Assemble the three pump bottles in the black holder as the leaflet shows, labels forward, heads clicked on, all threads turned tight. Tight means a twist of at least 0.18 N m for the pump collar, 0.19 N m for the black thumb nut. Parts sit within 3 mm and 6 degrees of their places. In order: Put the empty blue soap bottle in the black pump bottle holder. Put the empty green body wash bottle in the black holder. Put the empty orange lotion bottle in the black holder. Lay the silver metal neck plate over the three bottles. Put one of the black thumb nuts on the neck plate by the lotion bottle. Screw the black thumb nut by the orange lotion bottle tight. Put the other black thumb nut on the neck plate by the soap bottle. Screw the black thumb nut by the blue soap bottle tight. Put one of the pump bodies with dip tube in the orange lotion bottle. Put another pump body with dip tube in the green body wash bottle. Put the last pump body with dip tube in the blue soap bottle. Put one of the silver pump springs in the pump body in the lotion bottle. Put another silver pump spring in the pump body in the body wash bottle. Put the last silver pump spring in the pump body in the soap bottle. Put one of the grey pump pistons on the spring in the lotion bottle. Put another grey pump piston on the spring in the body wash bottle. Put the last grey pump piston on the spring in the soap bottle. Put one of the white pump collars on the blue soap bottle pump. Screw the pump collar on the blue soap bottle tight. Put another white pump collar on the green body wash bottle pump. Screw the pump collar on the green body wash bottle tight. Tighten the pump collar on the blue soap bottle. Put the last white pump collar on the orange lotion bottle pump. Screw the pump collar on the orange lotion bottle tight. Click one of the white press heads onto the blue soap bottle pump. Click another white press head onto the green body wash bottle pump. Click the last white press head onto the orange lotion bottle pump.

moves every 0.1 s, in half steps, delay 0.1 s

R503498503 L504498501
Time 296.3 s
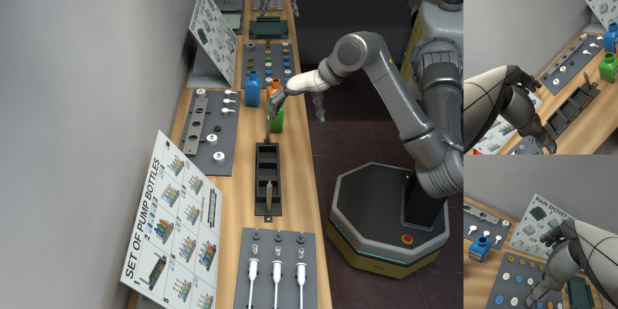C545 R538653578500600500405500532104t509490633i525612635m507613635r489613631e602615647 L539659443500600500595500468103t509510633i525388635m506387635r489387631e617664394

R503496503 L503496503
R504490501e497492497 L503488503e500488500
R503480500e497482497 L502478501e500480500
R503470500e497474497 L504470501e500472500
R503462503e497466497 L504462501e500464500
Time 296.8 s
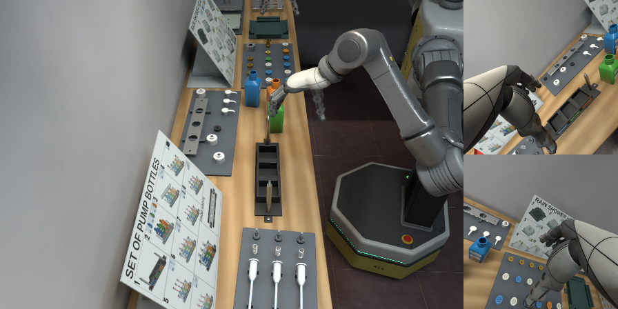C545 R538651578500600500405500532104t509490633i525612635m507613635r489613631e602612647 L539657443500600500595500468103t509510633i525388635m506387635r489387631e617662394

R503454503e498458499 L504454501e500454500
R503448503e500454497 L503448503e497450500
R504446501e498456496 L503446503e496450502
R504450501e498458496 L503448500e497452500
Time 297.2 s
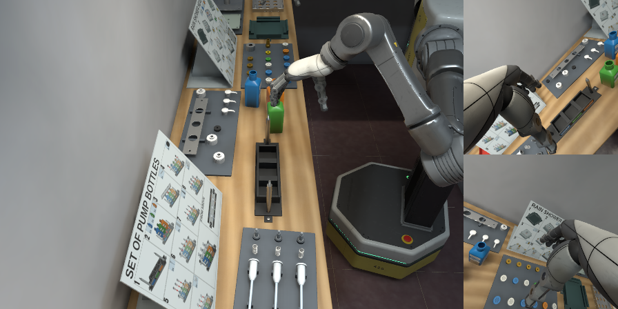C545 R538640578500600500405500532104t509490633i525612635m507613635r489613631e602601647 L539646443500600500595500468103t509510633i525388635m506387635r489387631e617650394

R502458501e497462497 L503456500e500458500
R502456501e497460497 L503456503e500458500
R504454501e497458497 L503454503e500454500
R504454501e498458499 L504454501e500454500
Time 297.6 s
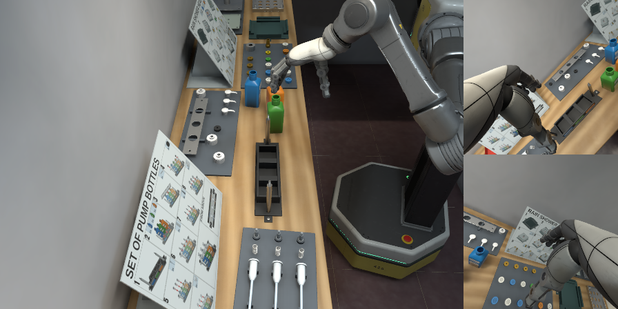C545 R537630578500600500405500532104t509490633i525612635m507613635r489613631e602591647 L539636443500600500595500468103t509510633i525388635m506387635r489387631e617641394

R504458501e497460497 L504458501e500458500
R503458503e497460497 L503456503e500456500
R503456503e497460497 L503454503e499454502
R503454503e497458497 L504454501e497454500
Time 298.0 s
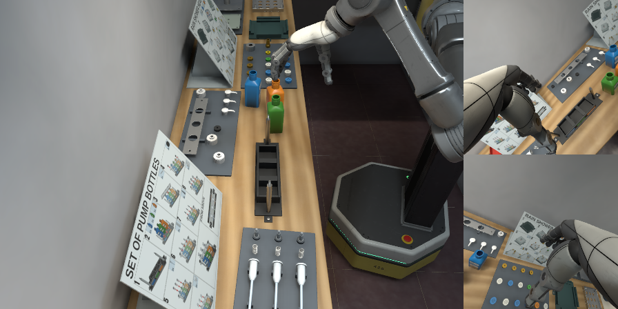C545 R538621578500600500405500532104t509490633i525612635m507613635r489613631e602582647 L539627443500600500595500468103t509510633i525388635m506387635r489387631e617631394

R504454501e498456496 L504454501e499454502
R504458501e497460497 L504456501e500458500
R504458501e497462497 L504456501e500458500
R502456501e497460497 L502456501e499456502
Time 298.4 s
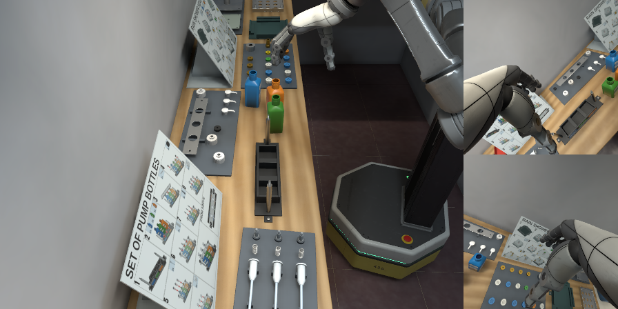C545 R538611578500600500405500532104t509490633i525612635m507613635r489613631e602573647 L539617443500600500595500468103t509510633i525388635m506387635r489387631e617622394

R503454503e497458497 L502454501e497454500
R504454501e497458497 L503454503e500454500
R504456501e497458497 L506456502e500456500
R504456501e497458497 L504454501e500456500
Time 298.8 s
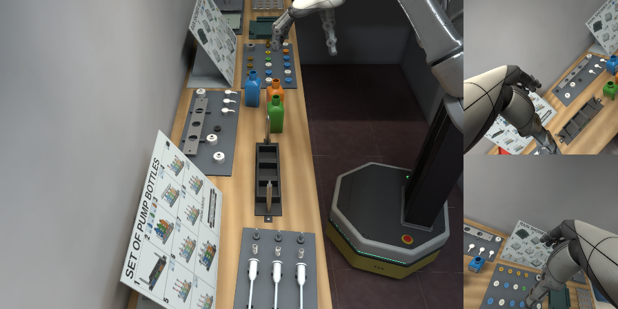C545 R538603578500600500405500532104t509490633i525612635m507613635r489613631e602565647 L539609443500600500595500468103t509510633i525388635m506387635r489387631e617615394

R503452503e497458497 L504452501e499452502
R503454503e497458497 L503454503e500454500
R503462503e497460497 L503460503e500458500
R504470501e496466499 L503468503e503466500
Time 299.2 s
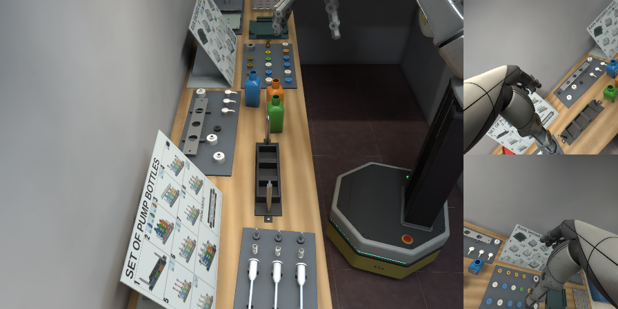C545 R538592578500600500405500532104t509490633i525612635m507613635r489613631e602553647 L539598443500600500595500468103t509510633i525388635m506387635r489387631e617603394

R504478501e496480499 L504478501e503476500
Re497492497 L504488501
R503496503
hold
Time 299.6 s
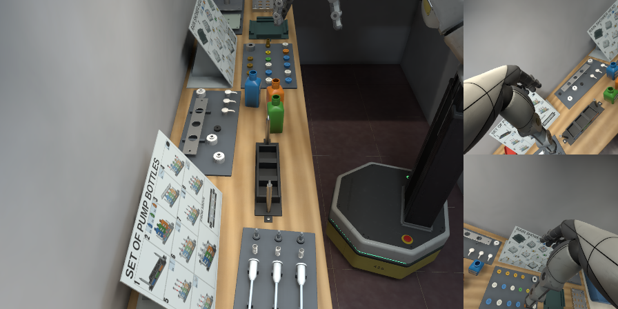C545 R538589578500600500405500532104t509490633i525612635m507613635r489613631e602550647 L539595443500600500595500468103t509510633i525388635m506387635r489387631e617600394

hold
hold
hold
B500504502
B501511504
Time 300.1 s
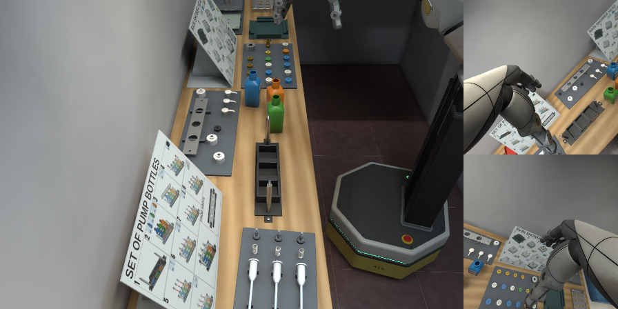C545 R538589578500600500405500532104t509490633i525612635m507613635r489613631e602550646 L539595443500600500595500468103t509510633i525388635m506387635r489387631e617600393

B502518506
B503524509
B504531512
L501500496 B505537514
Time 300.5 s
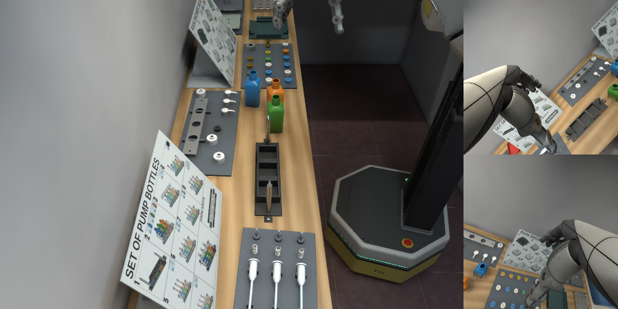C545 R533589567500600500404500530104t509490633i525612635m507613635r489613631e594550635 L537594432500600500596500470103t509510633i525388635m506387635r489387631e617600382

B505542515
B505547517
B505551519
B506554520
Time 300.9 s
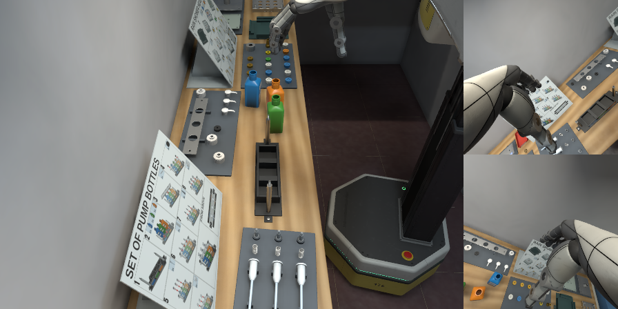C545 R523589542500600500403500525104t509490633i525612635m507613635r489613631e581550612 L534595407500600500597500475103t509510633i525388635m506387635r489387631e617600361

B506557521
B506559522
B506559522
B506559522
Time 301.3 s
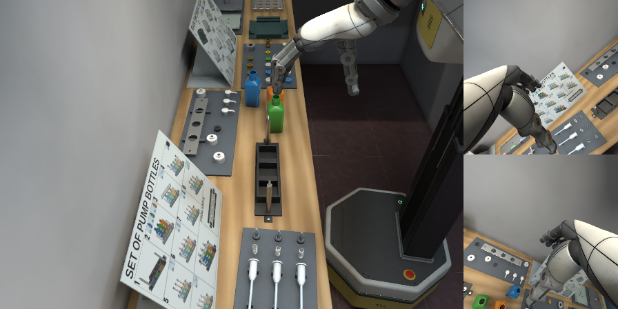C545 R514589513500600500402500519104t509490633i525612635m507613635r489613631e570550589 L533595379500600500598500481103t509510633i525388635m506387635r489387631e617600341

B506559522
B506557522
B506554520
B506551519
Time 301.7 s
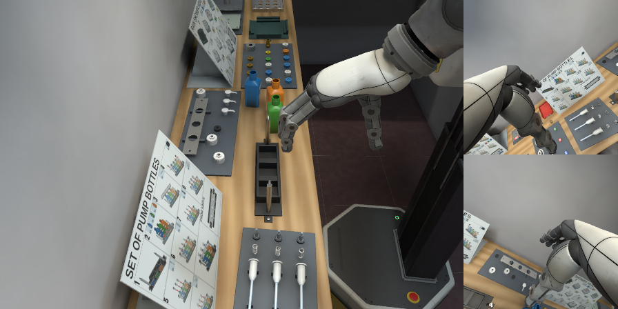C545 R505589474500600500401500512104t509490633i525612635m507613635r489613631e553550552 L534595342500600500599500488103t509510633i525388635m506387635r489387631e621600307

B505547518
B505542516
B504537513
B504531511
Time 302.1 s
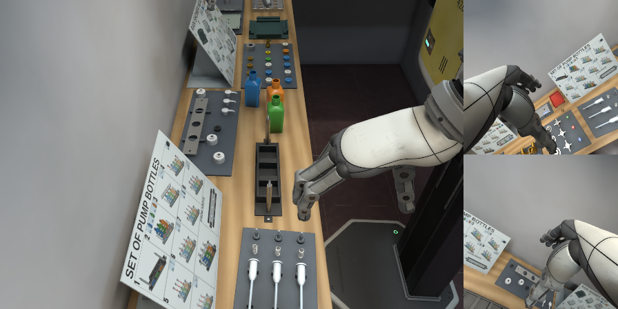C545 R500589447500600500400500507104t509490633i525612635m507613635r489613631e545550529 L536595316500600500600500493103t509510633i525388635m506387635r489387631e625600287

B503525509
B502518507
B501511504
hold
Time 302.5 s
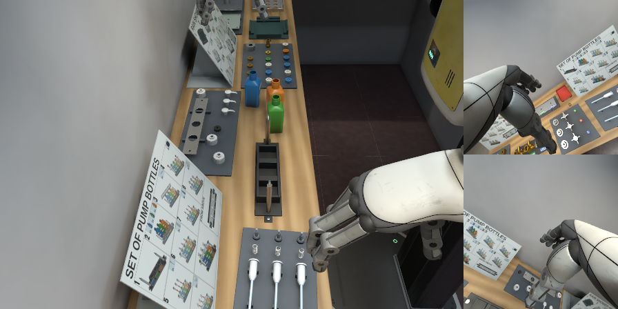C545 R499589434500600500400500505104t509490633i525612635m507613635r489613631e542550519 L537595304500600500600500495103t509510633i525388635m506387635r489387631e626600279

hold
hold
hold
hold
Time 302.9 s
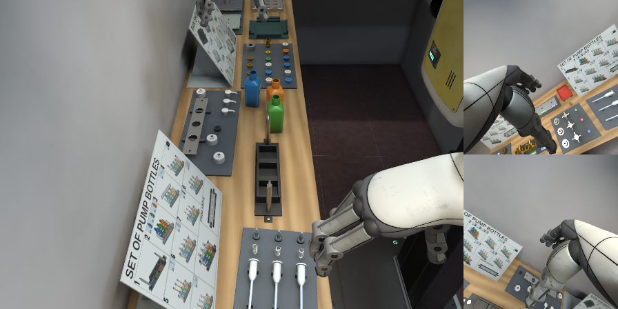C545 R499589434500600500400500504104t509490633i525612635m507613635r489613631e542550518 L538594304500600500600500496103t509510633i525388635m506387635r489387631e626600278

L503500497
Li499500500m500502500
R503498505 Li497500500m499521498r499511501
Li494500500m499547484r499545493
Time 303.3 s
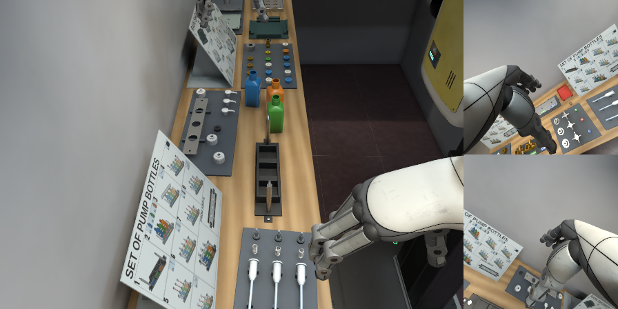C545 R499589433500600500400500504104t509490633i525612635m507613635r489613631e542550517 L537595303500600500600500496103t509510633i525388635m506388635r489387631e626600278

Li493500500m500559458r500563468
Lm501542454r501554444
Li497500500m501518466r502525449
hold
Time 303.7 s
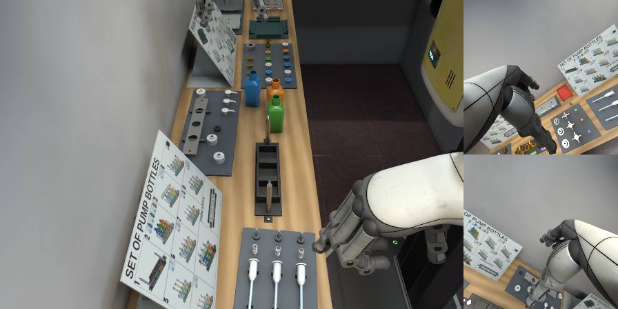C545 R499589434500600500400500504104t509490633i525612635m507613635r489613631e542550518 L537594304500600500600500496074t509510633i517389635m506451592r489455589e626600278

Lm500501493
Lm500500495r500500498
hold
Rr499489501
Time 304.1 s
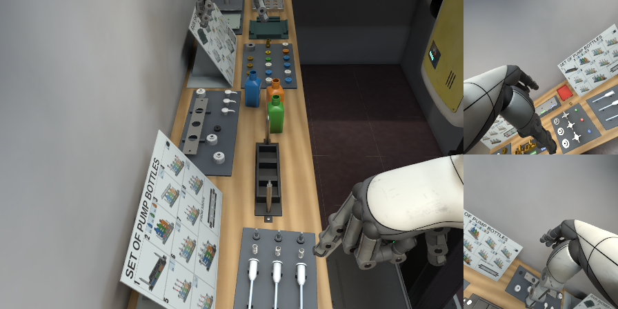C545 R499589433500600500400500504104t509490633i525612635m507613635r489613631e542550518 L537595303500600500600500496073t509510633i516388634m506453581r489456572e626600278

Rr499455493
Ri501500500r500437468
Rr501446443
Rr502475449
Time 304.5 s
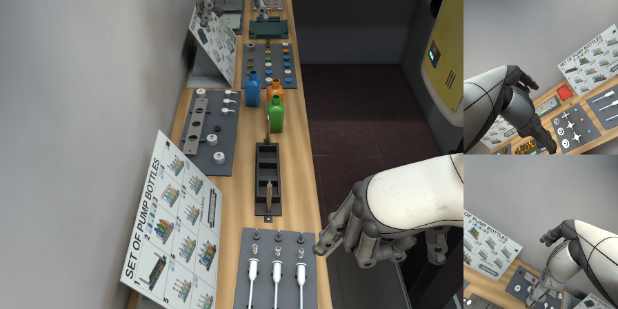C545 R499589433500600500400500504104t509490633i525612635m507613635r487568623e542550518 L537595303500600500600500496073t509510633i516388634m506453580r489456572e626600278

Rr501495472
Rr500500492
Rr500500498
hold
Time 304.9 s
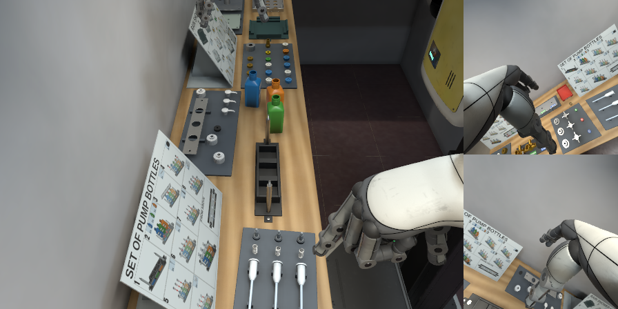C545 R499589433500600500400500504104t509490633i526612635m507613635r489543572e542550518 L537595303500600500600500496073t509510633i516388634m506453580r489456572e626600278

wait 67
R506500500497500500500
R511504493490502497500
R519508484481504492500e499506507
R526510475470506485500e501506511
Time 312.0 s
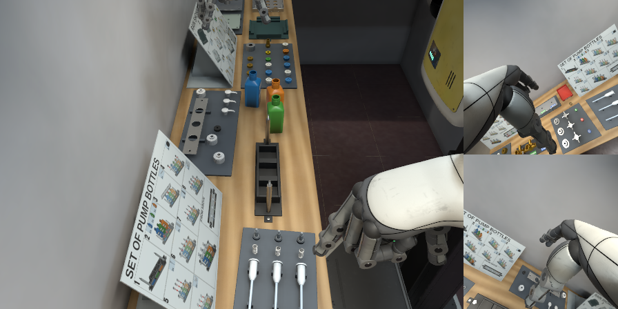C545 R500590432502600495400502505104t509490633i526612635m507613635r489543572e541551518 L537595303500600500600500496073t509510633i516388634m506453580r489456572e626600278

R537510466460508479500e502512520
R548508459448512472500e502518525
R556500453439518464500e503520531
R562488448432526453500e503524534
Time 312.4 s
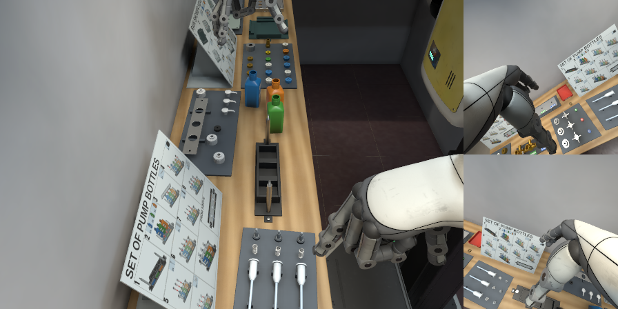C545 R509591421517591462403522509104t509490633i526612635m506613635r489543572e542553522 L537595303500600500600500496073t509510633i516388634m506453580r489456572e626600278

R565472448427532441500e504526535
R563456451422540428500e508530543
R551436462421548414500e510534547
R533420476419554400500e511536549
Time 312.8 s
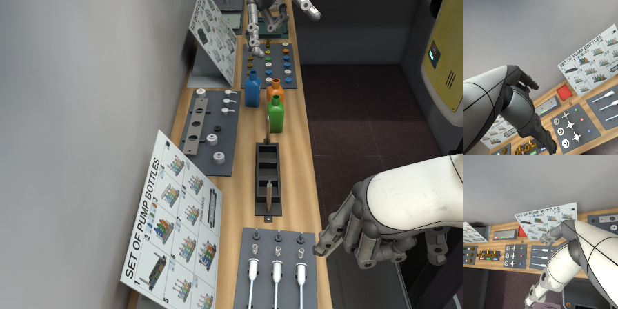C545 R523583408532544416428568508104t509490633i526612635m506613635r489543572e544557530 L537595303500600500600500496073t509510633i516388634m506453580r489456572e626600278

R508410494418560389500e514538551
R480410514419564376500e519538552
R448420537421566367500e520542554
R418442559423566359500e521544552
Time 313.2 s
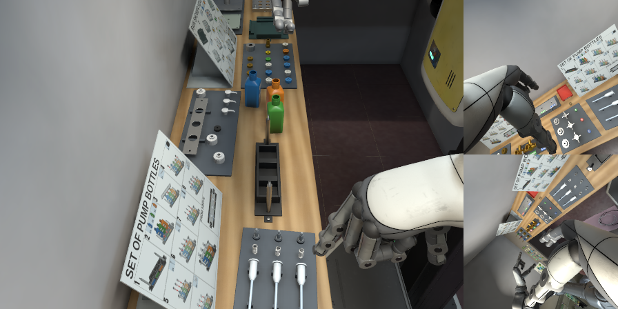C545 R520561406492473404502596473104t509490633i526612635m506613635r489543572e548562541 L537595303500600500600500496073t509510633i516388634m506453580r489456572e626600278

R397472581423566356500
R386510600424570354500
R388546617423572356500
R400580628423574362500
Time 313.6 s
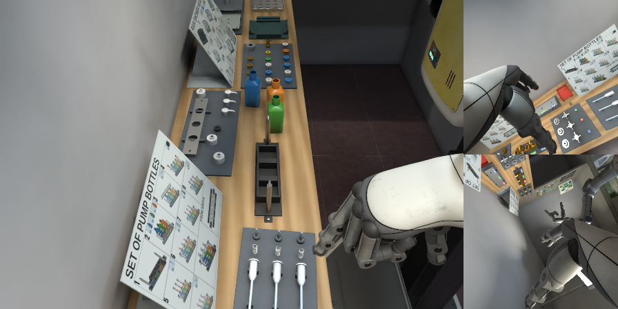C545 R494558426417482447548528417104t509490633i526612635m506613635r489543572e554569552 L537595303500600500600500496073t509510633i516388634m506453580r489456572e626600278

R418612635428576368500
R442634637433580378500e531526537
R470646634437582389500e533522536
R495650630445584401500e531516531
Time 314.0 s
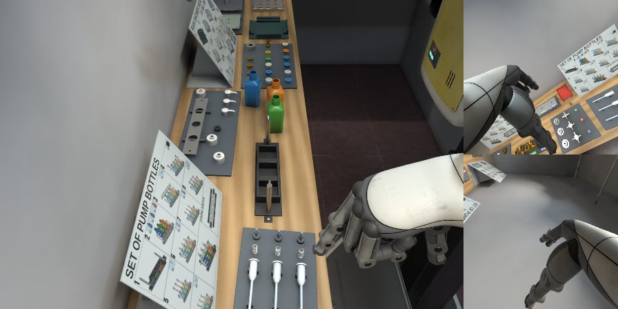C545 R477587456416554490483457411104t509490633i526612635m506613635r489543572e561575562 L537595303500600500600500496073t509510633i516388634m506453580r489456572e626600278

R517644622454582412500e529514527
R538634610464580422500e524510521
R551618598473574433500e523506519
R557600588483566443500e518502513
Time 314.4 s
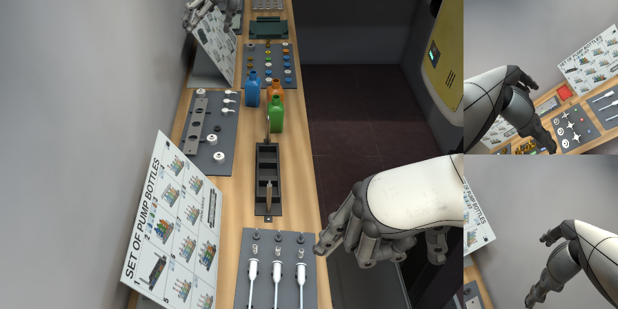C545 R485622484468595501411471464104t509490633i526612635m506613635r489543572e570579570 L537595303500600500600500496073t509510633i516388634m506453580r489456572e626600278

R556582573489556454500
R550564558493546465500
R542546543496536473500
R531528529500524482500
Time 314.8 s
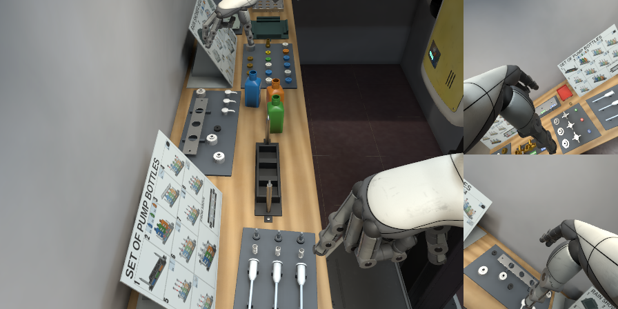C545 R496636496494600500400494496104t509490633i526612635m506613635r489543572e573580572 L537595304500600500600500496073t509510633i516388634m506453580r489456572e626600278

R515512516501512490500
hold
R503500503
hold
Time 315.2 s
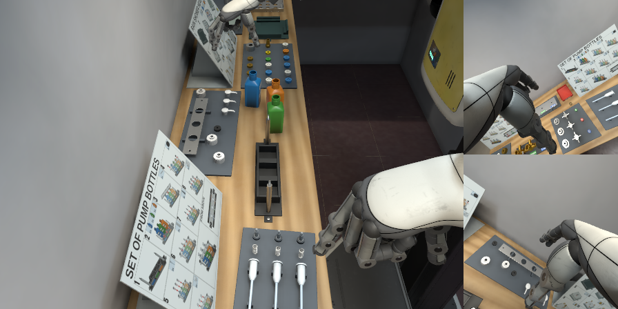C545 R498639498500600500400500505104t509490633i526612635m506613635r489543572e574580572 L537595303500600500600500496073t509510633i516388634m506453580r489456572e626600278

hold
hold
hold
R505496504
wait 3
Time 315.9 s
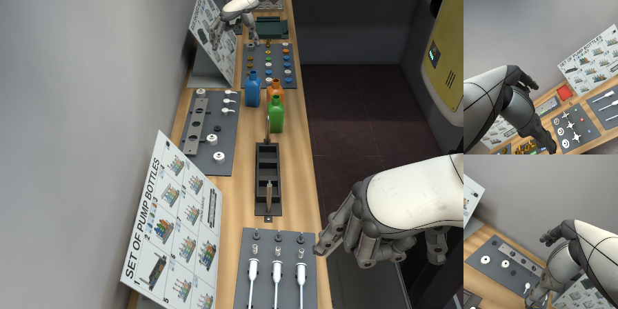C545 R499638499500600500400500504104t509490633i526612635m506613635r489543572e574579573 L537595303500600500600500496073t509510633i516388634m506453580r489456572e626600278

hold
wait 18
R505510512t500503501i500498501m500499500
R509524526500502500500t501507501i500495501m500495500
R515542544500506500500t502510501i500491501m500492500
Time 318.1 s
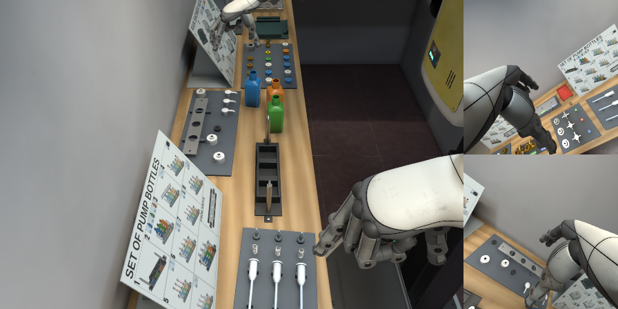C545 R499640500500600500400500505104t509491633i526611635m506612635r489543572e575580573 L537595303500600500600500496073t509510633i516388634m506453580r489456572e626600278

R519556561499508502500t502510500i500491499m500490500
R521564568499508502500t500502499i500497498m500495500
R521568571500508500500t500502499m500495500
R520570569500508500500t500504500i500506499m500496500r500500499e540518521
